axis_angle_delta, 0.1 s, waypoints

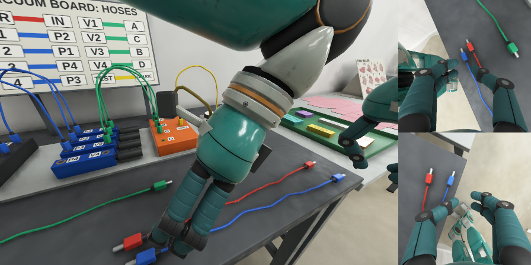R 381 -301 85, 5 -22 -97, -67 -73 13, 22, tips 0 -20 145, 12 19 147, -12 19 147. L 302 31 73, -20 52 -83, 96 -7 -27, 22, tips 0 20 145, 12 -19 146, -12 -19 147. Base. Head 0 29. Camera 199 0 248, 88 0 -48, 0 -100 0

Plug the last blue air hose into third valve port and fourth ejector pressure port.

right position: 0.0 0.1 0.1; rotation: 0.97 -0.21 -0.14 0.8; gripper: 2.2; thumb: 0.0 0.1 0.0; index: 0.0 -0.1 0.0; middle: 0.0 0.0 0.0
left position: -0.9 2.4 -1.1; rotation: 0.94 0.32 -0.13 8.0; gripper: 2.1; thumb: 0.0 0.0 0.0; index: 0.0 0.0 0.0; middle: 0.0 0.0 0.0
base: 0.0 0.0 0.0
head: -0.2 0.0
